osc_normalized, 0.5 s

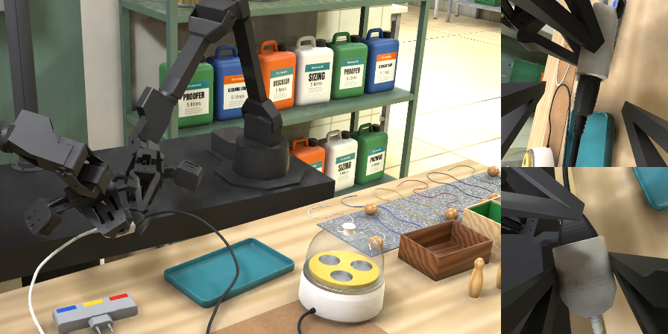R 324 22 923, -41 46 -79, 91 11 -41, 41. L 317 68 915, 85 -37 -38, -40 1 -92, 66. Camera 1354 -330 1466, -80 47 -38, 50 87 3

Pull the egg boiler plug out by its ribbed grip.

[0.000, 0.000, 0.000, 0.000, 0.000, 0.000, 0.06, -0.009, -0.014, 0.013, -0.012, 0.002, -0.004, -0.44]
